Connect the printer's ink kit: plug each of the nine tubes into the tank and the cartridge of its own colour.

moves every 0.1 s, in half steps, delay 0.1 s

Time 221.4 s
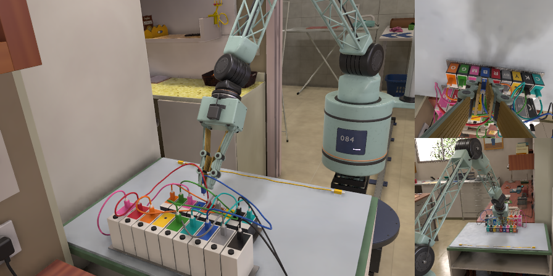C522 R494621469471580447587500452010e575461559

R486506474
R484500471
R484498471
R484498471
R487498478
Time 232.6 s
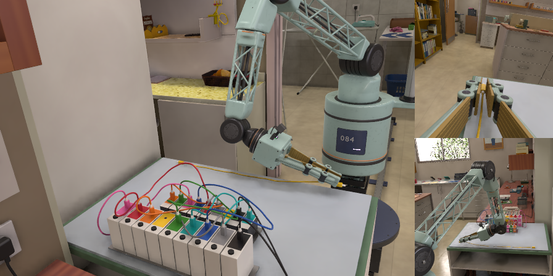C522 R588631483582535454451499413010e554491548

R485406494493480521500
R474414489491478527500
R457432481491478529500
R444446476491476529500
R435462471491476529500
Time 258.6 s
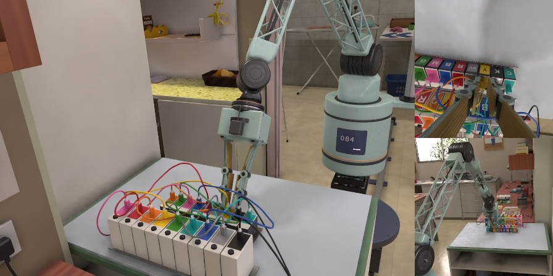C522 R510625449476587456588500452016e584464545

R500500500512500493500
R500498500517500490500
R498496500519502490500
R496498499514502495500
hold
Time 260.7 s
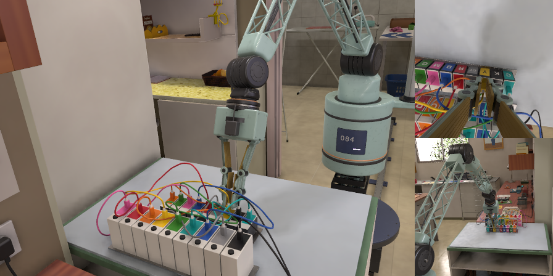C522 R510625450481592466587500451010e584466542

R499528498
R499532498502500499500
hold
R500514498504500499500
R502500499
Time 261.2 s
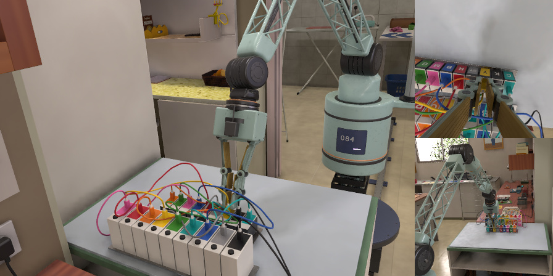C522 R510625450481593467587500451010e583467542

R500498498
R500498498500500498500
hold
hold
hold
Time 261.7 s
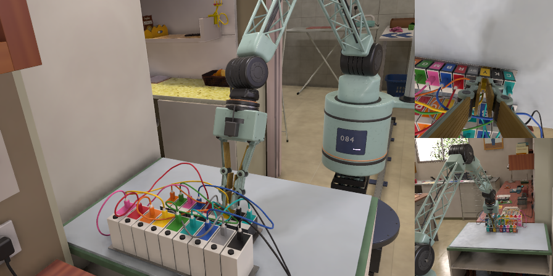C522 R510625450481592466587500451010e583467542

R500498500504500501510
R502498500498498500506
hold
R500498500
R502494500500500500500
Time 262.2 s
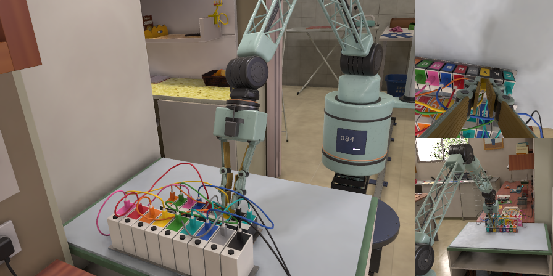C522 R510625450482592467588500452016e584467542

R502484507
R507466512
R510448519
R513436524
R516420529
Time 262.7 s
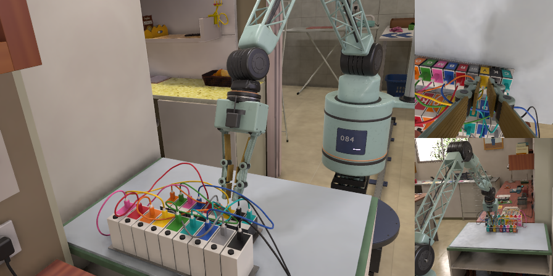C522 R511618452481592466588500452016e586462546

R518410533
R521408538
R524410543
R527416550
R532422555
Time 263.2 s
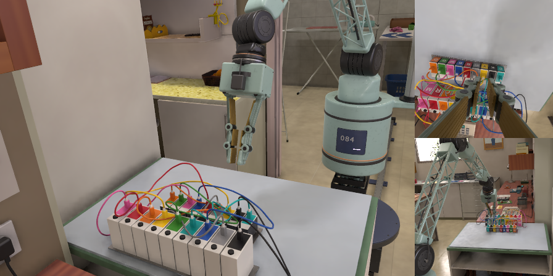C522 R516596461481592466587500452016e597446559

R533434558
R532448555
R529464550
R524472543
R518480533
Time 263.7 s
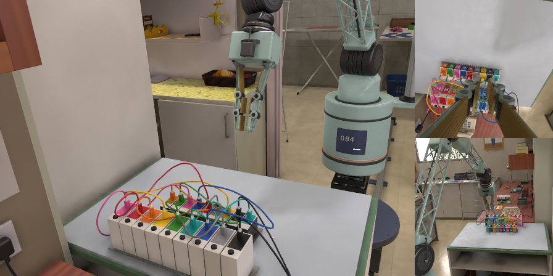C522 R524580475481592466587500452016e608434573

R512486526
R505494512
hold
hold
R500502500
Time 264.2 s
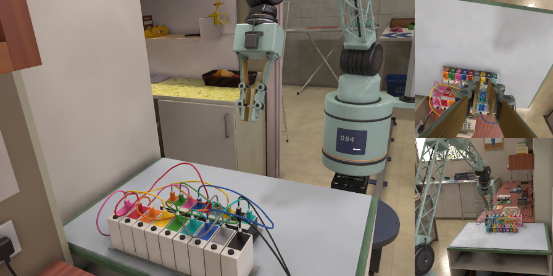C522 R527576481481592466587500452016e611431578

hold
hold
hold
hold
hold
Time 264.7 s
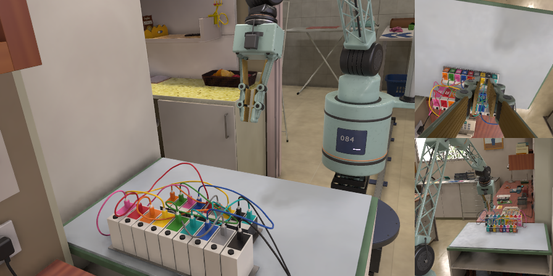C522 R527576481482592467588500452016e611431578

hold
hold
hold
hold
hold
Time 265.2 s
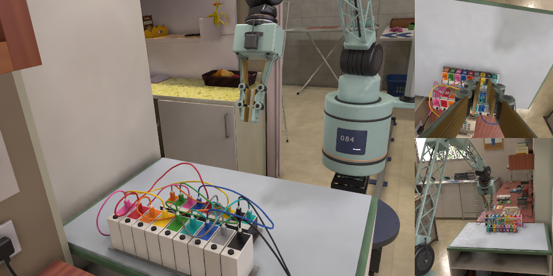C522 R527576481482592467588500452016e611431578

done
